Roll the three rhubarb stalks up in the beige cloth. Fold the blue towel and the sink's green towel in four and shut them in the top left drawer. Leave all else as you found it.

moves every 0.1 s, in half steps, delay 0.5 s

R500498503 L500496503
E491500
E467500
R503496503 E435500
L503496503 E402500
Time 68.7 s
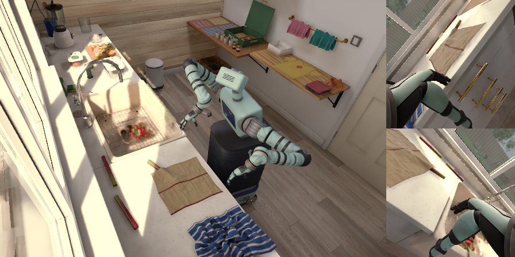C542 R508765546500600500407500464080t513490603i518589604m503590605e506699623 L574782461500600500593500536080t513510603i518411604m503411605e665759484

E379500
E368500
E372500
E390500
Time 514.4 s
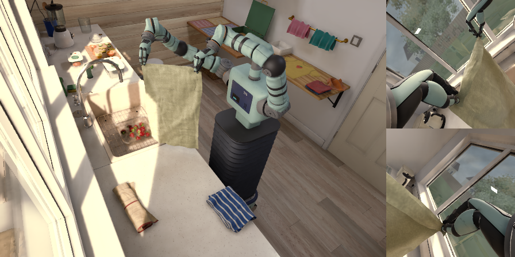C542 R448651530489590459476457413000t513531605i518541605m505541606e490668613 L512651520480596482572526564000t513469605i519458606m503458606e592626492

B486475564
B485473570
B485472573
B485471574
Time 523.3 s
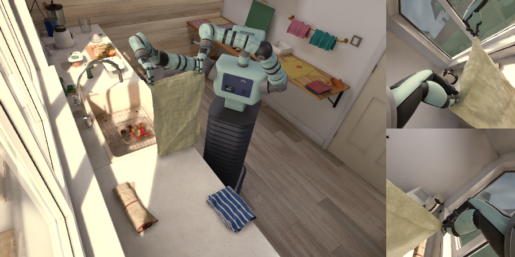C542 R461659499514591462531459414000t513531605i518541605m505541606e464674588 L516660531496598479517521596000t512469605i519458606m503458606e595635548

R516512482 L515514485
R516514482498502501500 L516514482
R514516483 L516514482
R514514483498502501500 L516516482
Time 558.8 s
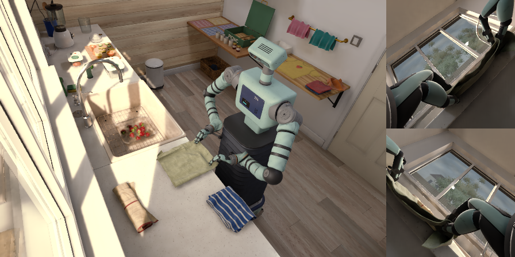C542 R520782530441554441461416462000t513532606i519541605m507542606e544762637 L542788492418553478551585513000t513469605i518457606m504456606e612748444

hold
hold
hold
R500492500506502494500 L500484500503498490500
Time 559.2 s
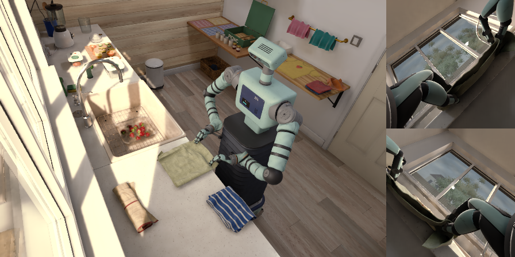C542 R520782530441554441461416462000t513532606i519541605m507542606e544762637 L542788492418553478551585513000t513469606i518458605m503458605e612748444

R498486499513504487500e493500496 L498472499507496481500t504475490
R498482496516506484500e492500493 L497464498507496476500e491470481
R498480496518506481500e494502490 L497460498506496474500e488468481
R497478498519506479500e491502488 L497460498507496472500e491470483
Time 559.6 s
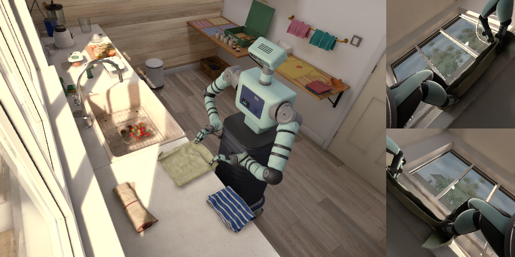C542 R520782530441554441461416462000t513532606i519541605m507542606e544762637 L542788492418553478551585513000t511468605i517459605m504460605e612748444

R497478498518504481500 L497462498509496473500e493472484
R498474496518502481500 L496462500509498473500e490470485
R498474496519500479500 L496466500509500473500e489470487
R498472496519500479500 L497466498508500475500e488470488
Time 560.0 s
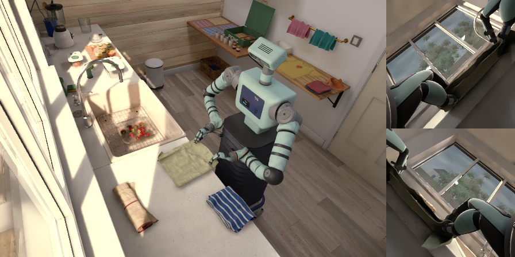C542 R520780530445566449452425455000t513532606i519541605m507542606e543763636 L541782492427565479563576519000t511467605i517458605m504460605e610742440

R498468499519500479500 L497468498508500475500e486468489
R498466499518500478500 L497470498509500473500e485466491
R498466496518500478500 L497468498507500472500e482464492
R498466496519500479500 L497466498506500474500e481460493
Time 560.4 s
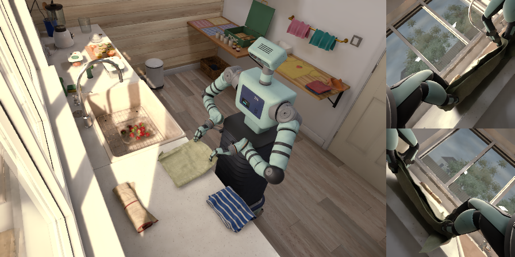C542 R519776529455580461440440447000t513532606i519541605m507542606e540763632 L540775492444581482577559524000t511467605i517458605m504459605e608736436

R498466496519500479500 L497468498509500473500e481458493
R498464496518500478500 L497466498511500474500e482452492
R495462497519500476500 L495462497511500474500
R495460497517500475500 L493458496512500472500
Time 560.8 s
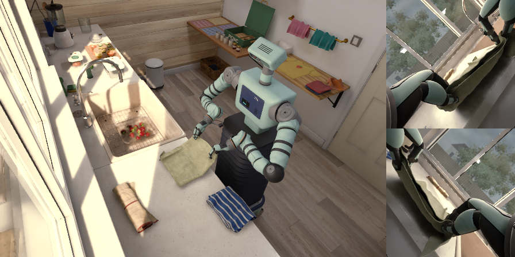C542 R518769529470591473432459440000t514532605i519541605m507542607e537765623 L540769491462592488587540528000t511467605i517458606m505459606e605728434

R495460497516500477500e511504407 L493458496514500473500
R497460498515500479500e488486421 L496458500513500478500
R499460497512498479500e429452467 L498460499512500479500
R501458498513498482500e378412514 L502460501510500478500
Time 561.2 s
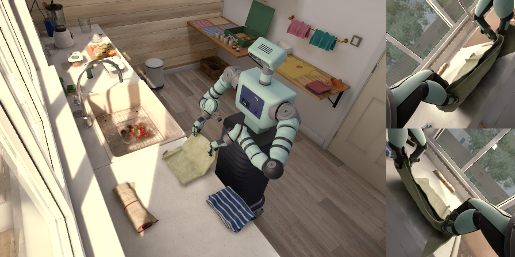C542 R518762528486598486427480435000t514532605i519541605m507542607e536768607 L539762491481598495593520530000t511467605i517457606m505459606e601718432

R503460506513500482500e372388531 L506460506509500480500
R507464511512502484500e404394529 L508462510507500483500
R512470512510502487500e434414521 L511470509506500485500
R509480508505500491500e468452511 L510480503
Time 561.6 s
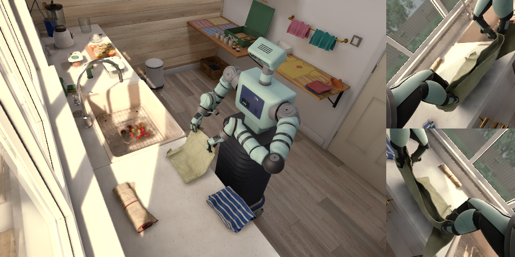C542 R517754527504600497425501433000t514532605i519541605m507542607e531764593 L538753490499600504595499530000t511467605i517458606m505459606e599707431

hold
R503498502501500498500
L502498501
R502498501
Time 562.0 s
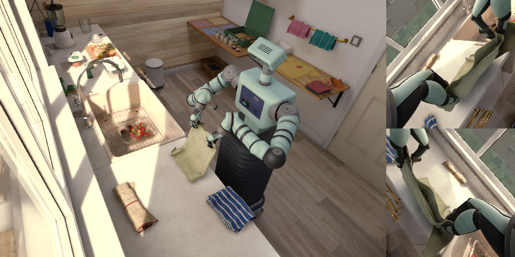C542 R518746528516599506426516435000t514532605i519541605m507542607e509741598 L539746491514598511594484530000t511467605i517457606m505459606e598698431

hold
hold
hold
hold
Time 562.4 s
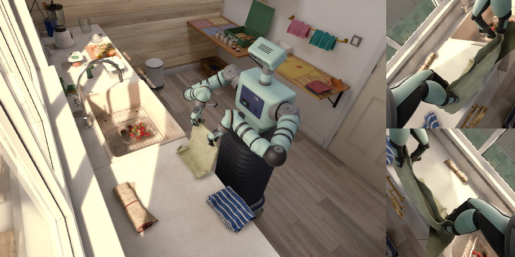C542 R519744529519598507427519435000t514532605i519541605m507542607e508739599 L540744491516598512594481530000t511466605i517457606m505459606e598698431

hold
hold
hold
hold
